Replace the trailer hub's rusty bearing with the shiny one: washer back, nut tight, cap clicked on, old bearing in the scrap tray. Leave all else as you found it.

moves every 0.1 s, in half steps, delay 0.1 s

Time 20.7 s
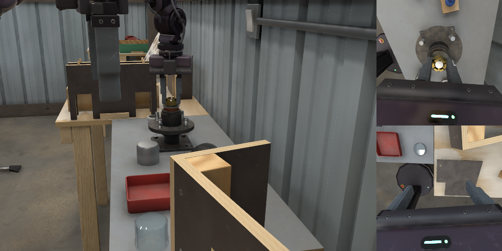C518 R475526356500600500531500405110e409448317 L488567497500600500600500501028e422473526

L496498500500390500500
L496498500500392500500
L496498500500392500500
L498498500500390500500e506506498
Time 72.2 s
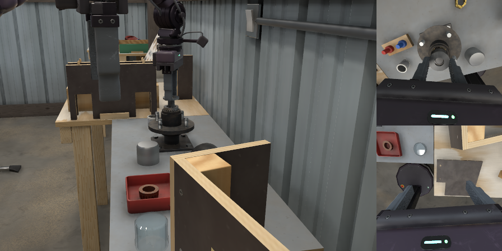C518 R475525356500600500531500405110e409448317 L488564497500600500480500402041e422475528

L498510500
L498510500
L498508500
L498508500
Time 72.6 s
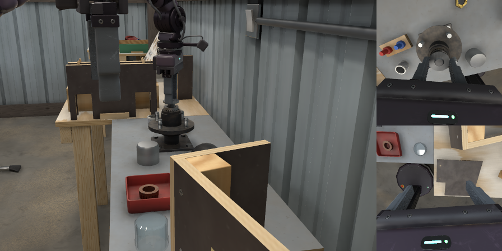C518 R475525356500600500531500405110e409448317 L488566497500600500480500402041e423477528

L496508500
L496508500
L498510500
L498508500
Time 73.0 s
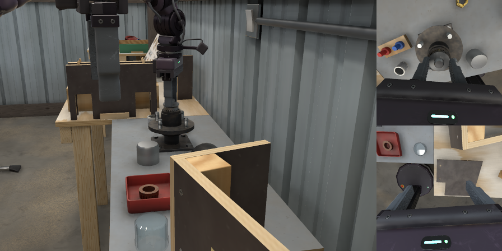C518 R475525356500600500531500405110e409448317 L488568497500600500480500402041e423478528

hold
hold
L498498502500498500517
hold
hold
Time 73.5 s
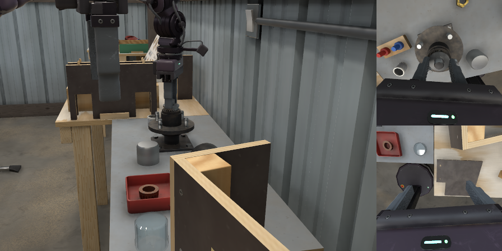C518 R475525356500600500531500405110e409448317 L488569497500600500481500402041e423478528

hold
hold
hold
hold
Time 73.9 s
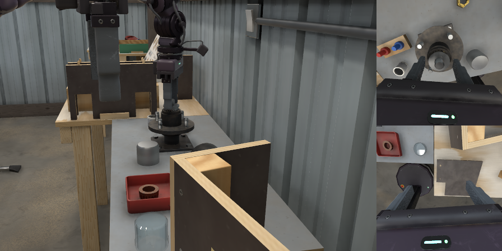C518 R475525356500600500531500405110e409448317 L488569497500600500481500402058e423478528

hold
L498480500500496500500
L500464498500492500483
L517472485500488500500
L539492472500488500500
